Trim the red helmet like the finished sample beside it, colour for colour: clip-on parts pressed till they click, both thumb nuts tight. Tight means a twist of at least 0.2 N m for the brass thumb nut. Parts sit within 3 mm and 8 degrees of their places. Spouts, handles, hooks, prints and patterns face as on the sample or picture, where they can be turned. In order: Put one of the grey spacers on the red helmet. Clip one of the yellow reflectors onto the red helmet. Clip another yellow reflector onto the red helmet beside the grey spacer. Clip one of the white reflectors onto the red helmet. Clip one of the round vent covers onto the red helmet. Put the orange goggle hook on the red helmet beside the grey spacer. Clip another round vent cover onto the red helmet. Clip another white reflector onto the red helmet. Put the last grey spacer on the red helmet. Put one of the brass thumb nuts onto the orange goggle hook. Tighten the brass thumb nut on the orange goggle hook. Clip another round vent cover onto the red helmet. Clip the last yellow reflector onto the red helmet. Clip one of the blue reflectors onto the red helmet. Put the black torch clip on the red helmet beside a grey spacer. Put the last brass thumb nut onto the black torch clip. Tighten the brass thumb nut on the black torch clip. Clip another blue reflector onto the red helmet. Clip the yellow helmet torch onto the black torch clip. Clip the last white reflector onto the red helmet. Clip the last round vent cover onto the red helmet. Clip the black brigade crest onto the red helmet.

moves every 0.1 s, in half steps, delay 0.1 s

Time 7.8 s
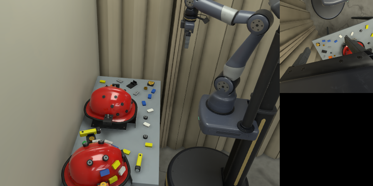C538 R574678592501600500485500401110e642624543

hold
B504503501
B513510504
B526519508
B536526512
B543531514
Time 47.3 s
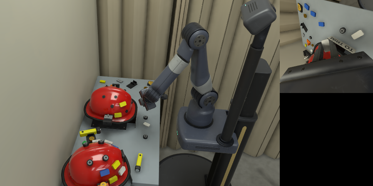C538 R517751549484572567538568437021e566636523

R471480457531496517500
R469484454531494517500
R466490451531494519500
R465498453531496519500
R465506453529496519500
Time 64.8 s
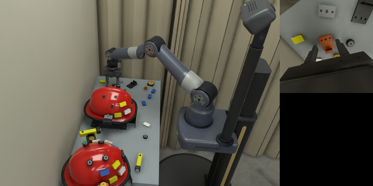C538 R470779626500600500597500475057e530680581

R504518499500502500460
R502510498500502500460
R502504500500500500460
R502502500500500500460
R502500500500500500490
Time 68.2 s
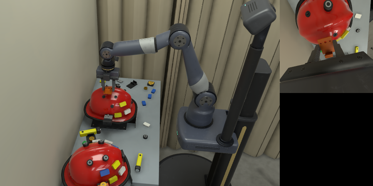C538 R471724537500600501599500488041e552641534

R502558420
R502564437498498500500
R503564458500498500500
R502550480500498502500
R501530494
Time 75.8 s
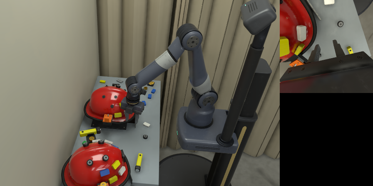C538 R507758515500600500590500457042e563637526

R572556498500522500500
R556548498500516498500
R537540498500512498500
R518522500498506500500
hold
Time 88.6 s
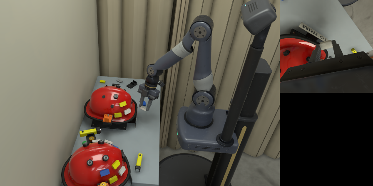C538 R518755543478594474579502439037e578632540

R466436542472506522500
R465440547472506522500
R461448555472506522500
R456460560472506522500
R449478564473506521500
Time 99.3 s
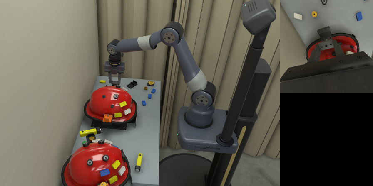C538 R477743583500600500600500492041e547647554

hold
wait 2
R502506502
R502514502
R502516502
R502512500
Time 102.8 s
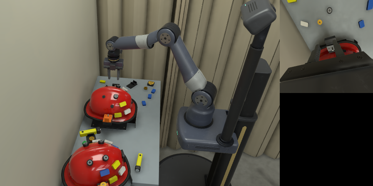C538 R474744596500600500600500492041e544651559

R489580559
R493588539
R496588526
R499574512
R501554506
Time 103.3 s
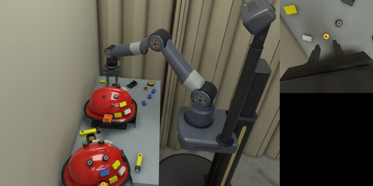C538 R471768608501600499600499492041e533666571

R502526502
R502508500
hold
hold
R502516498
R502536498
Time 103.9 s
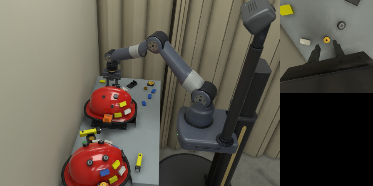C538 R471771609500600500600500492041e532668571

R502542498
R502536498
R502526498
R502518500502500502460
R502510500
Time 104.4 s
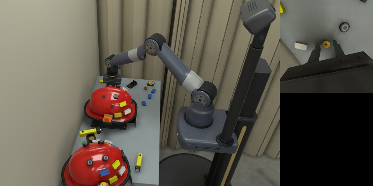C538 R471781609500600500600500492041e529672573

R502506500
hold
hold
hold
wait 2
R500476498502498502500
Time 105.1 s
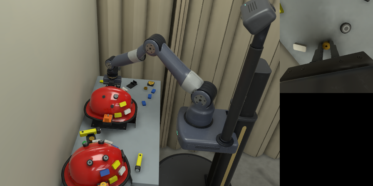C538 R471783609500600500600500492023e529673573

R498448498503496505500
R493422494505492507500
R488410491505486507500
R482400481506484510500
R478400470506482510500
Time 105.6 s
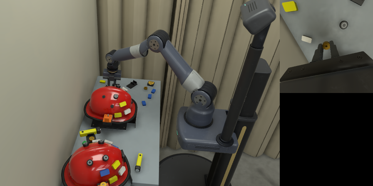C538 R469765607494600503600506500023e536662567

R478404460506480510500
R478408452506478510500
R481414438506478508500
R487422431505478507500
R491428422503476505500
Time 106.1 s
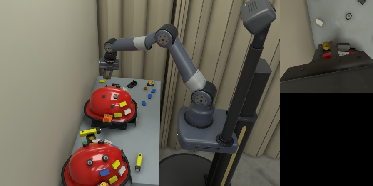C538 R463743596486599507598513517023e542652558

R494434417503474505500
R499444412503474503500
R503452406502474502500
R506460403502474500500
R510468400500472500500
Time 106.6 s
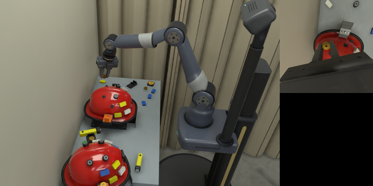C538 R462727573480598506590516540023e551643546

R513478396500470498500
R515486397501470496500
R517496397499472494500
R519506398499472494500
R521520398500470492500
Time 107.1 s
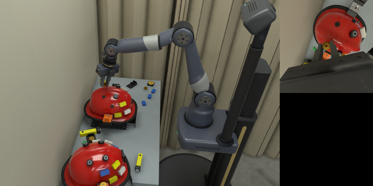C538 R466722543482598502575512565023e557639535

R522534402501472488500
R521550417500476484500
R519560435500480484500
R516562458500486484500
R511552480501492486500
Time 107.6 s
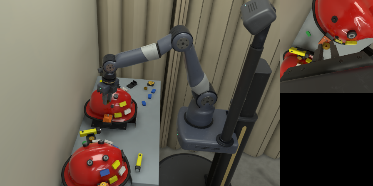C538 R471734520495600500559503580023e550643528

R505530495500496492500
hold
hold
R502498500
R502500500
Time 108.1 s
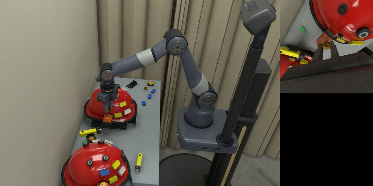C538 R471740519500600500557500582023e547644527

R502508502
R501516504
R501518504
R501516504502500502500
R499514504
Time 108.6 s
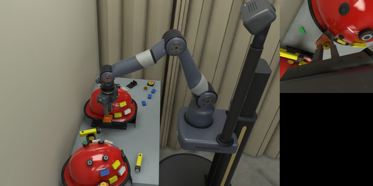C538 R471744519500600500557500582023e546645527

R502512502
R502512500
R502512500
R502512500
R502512502
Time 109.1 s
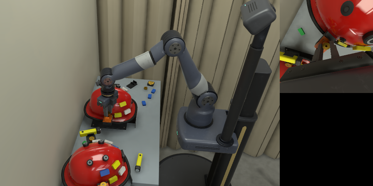C538 R471747519499600501557500582023e545646527

hold
hold
R502500500500544500500
R500500500500588500500
R500500500500606500500
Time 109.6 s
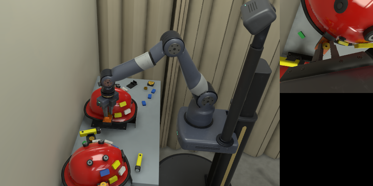C538 R471748519500600501574500567023e544647527

R502500500500606500500
R502500500498608500500
R502500502498608500500
R502500502498608500500
R502500502500606500500
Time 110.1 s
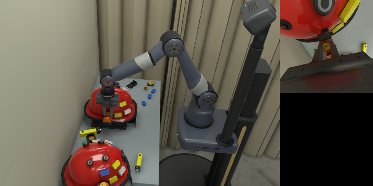C538 R471748519500600501594500465023e544647527

R502500500500608500500
R502500500498608500500
R502500500498606500500
R502500500498606500500
R502500500498608500500
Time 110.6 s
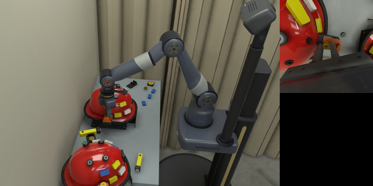C538 R471748519500600501532501405023e543647527

R502500500498610500500
R502500500498606500500
R502500500498606500500
R502500500498608502500
R502500500498608502500
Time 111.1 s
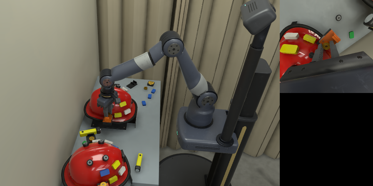C538 R471748519501600500437500422023e543647527

R502500500498608500500
R502500500498608500500
R502500500500606500500
R502500500500606500500
R502500500500606500500
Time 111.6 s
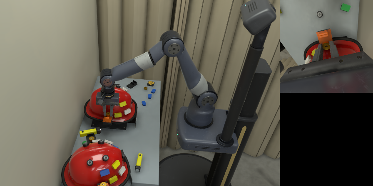C538 R471749519500600499401500512022e544647527

R502500500500606500500
R502500500498608500500
R502500500498602500500
R502500500500576500500
R502500500500544500510
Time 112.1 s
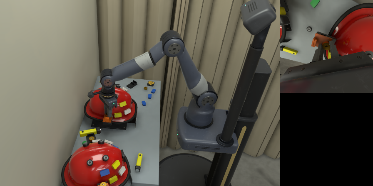C538 R471749519499600500452500588022e544647527

R502500500500520500506
hold
hold
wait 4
R501498504
hold
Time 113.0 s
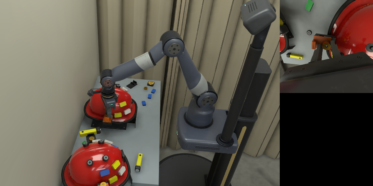C538 R471749519499600500465499593028e544647527

hold
hold
R502498500500456502500
R502496500500410500500
R504496501500394500500
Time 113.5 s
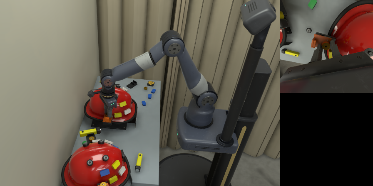C538 R471749519499600500444499583028e544646527

R502498500500394500500
R502500502500392500500
R502500502500392500500
R502498500500392502500
R502498500502392502500
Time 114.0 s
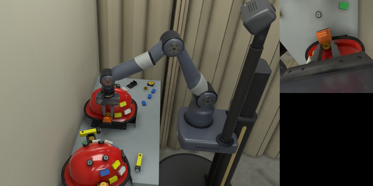C538 R471748519500600499400500498028e544647528

R502498500502392500500
R502500500500390500500
R502500502500390500500
R503498503502392500500
R502498500502392500500
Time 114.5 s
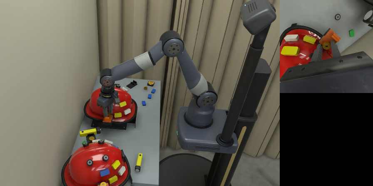C538 R471748520500600500458500409028e544647527

R502498500500390500500
R502500502500392500500
R502498502500390500500
R502498500500392500500
R502498500502394500500
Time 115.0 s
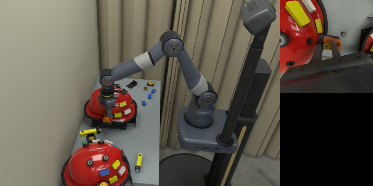C538 R471748520501600500546500411028e543647527

R502500500502392502500
R502500500500390502500
R502498502500390500500
R502498502502392500500
R502498502502392500500
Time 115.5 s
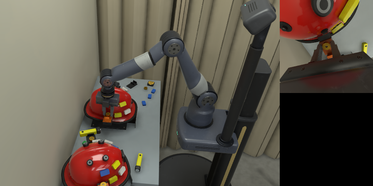C538 R471748520500600501600500492028e544647527

R502498500500392500500
R502498500500392500500
R502500500500392502500
R502498500500392502500
R502498502502398500500
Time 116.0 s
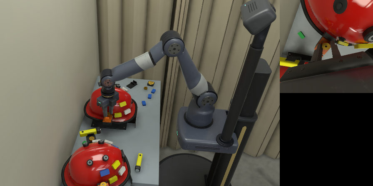C538 R471749519499600500559500581028e544646527

R502498502502424500500
R502500500500454500500
R502498500500478500500
hold
hold
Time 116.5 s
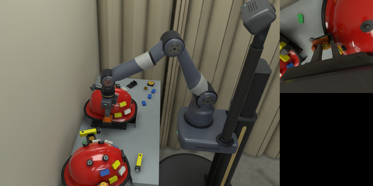C538 R471748519499600501513499599028e544646527

R502498502500502502472
hold
R502500502500500500500
hold
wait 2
R502498502500546500500
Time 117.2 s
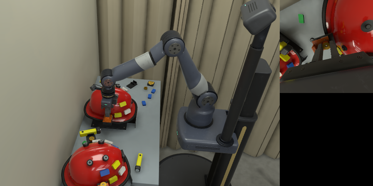C538 R471748519499600500513500599023e544646527

R501498504500590500500
R501498504500608500500
R501498504500608500500
R501498504500610500500
R501498504498610500500
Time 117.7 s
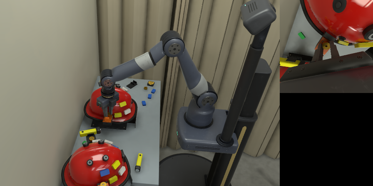C538 R471748519499600502582500558023e544647527

R501498504498610500500
R501498504500608500500
R501498504500610500500
R501498504500608500500
R501498504500610500500
